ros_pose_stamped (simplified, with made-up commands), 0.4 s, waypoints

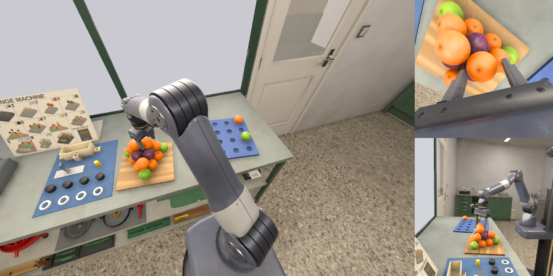R 556 270 137, 7 7 -100, 72 -69 0, 66. Base. Camera 17 132 703, 63 -19 -75, -29 -96 0
pose: {position: {x: 0.5557, y: 0.2702, z: 0.1368}, orientation: {x: -0.919, y: -0.391, z: -0.043, w: 0.017}}
gripper: {position: 0.0663}
base: {forward: 0.0000, left: 0.0000, turn_left: 0.000}

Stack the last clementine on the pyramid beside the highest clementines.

pose: {position: {x: 0.5640, y: 0.2147, z: 0.1736}, orientation: {x: -0.936, y: -0.349, z: -0.046, w: 0.017}}
gripper: {position: 0.0688}
base: {forward: -0.0001, left: 0.0001, turn_left: 0.000}
